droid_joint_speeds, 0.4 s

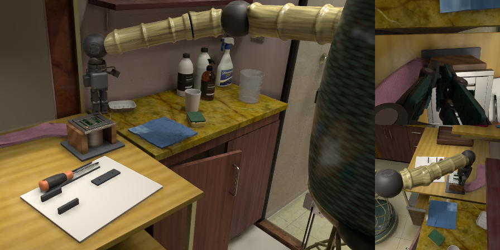R joints 85 19 78 57 93 76 -20, 958 -93 120, 0 -1 -100, -85 52 -1, 8. Torso joints 819. Base. Camera 62 724 635, 48 -76 -43, -83 -56 6

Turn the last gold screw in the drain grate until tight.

[0.02, -0.01, -0.04, 0.03, 0.07, -0.02, 1.92, 1.00, 0.000, 0.000, 0.000, 0.000]
